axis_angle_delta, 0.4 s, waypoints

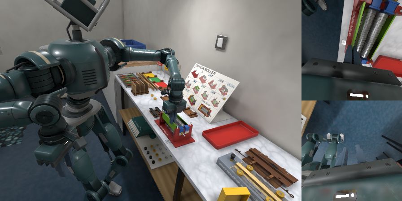R 270 -346 174, 0 1 -100, 26 -96 -1, 25. L 461 133 105, 0 0 -100, 66 75 0, 3. Base. Camera 623 -551 597, -34 81 -48, 91 41 4

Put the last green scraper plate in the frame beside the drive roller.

left position: 0.0 0.0 -1.1; rotation: 0.40 0.66 0.64 0.1; gripper: 0.0
base: 0.0 0.0 0.0
